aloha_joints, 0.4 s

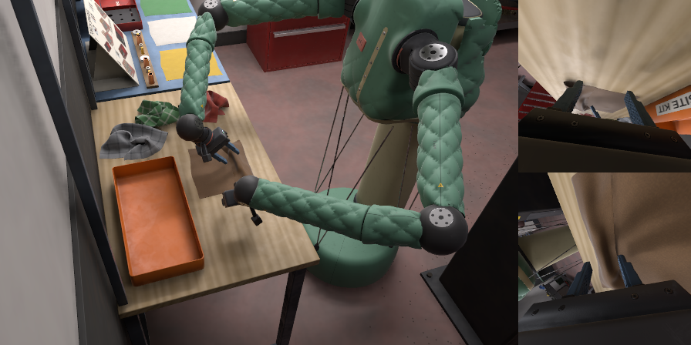R joints 82 19 -103 88 -60 89 -25, 653 60 895, -65 0 -76, 76 0 -65, 48. L joints 71 64 -90 110 104 -54 -55, 686 267 898, -1 -57 -82, 100 0 0, 76. Torso joints 737. Base. Camera 966 1177 2011, -25 -65 -72, -95 31 5
[1.235, 1.123, -1.567, 1.923, 1.823, -0.934, -0.964, 0.69, 1.430, 0.331, -1.805, 1.535, -1.047, 1.553, -0.434, 0.43, 0.737, 0.000, 0.000, 0.000]

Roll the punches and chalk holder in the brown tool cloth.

[1.326, 1.002, -1.623, 1.904, 1.599, -1.077, -0.733, 0.42, 1.494, 0.391, -1.827, 1.609, -1.230, 1.454, -0.422, 0.43, 0.737, 0.000, 0.000, 0.000]
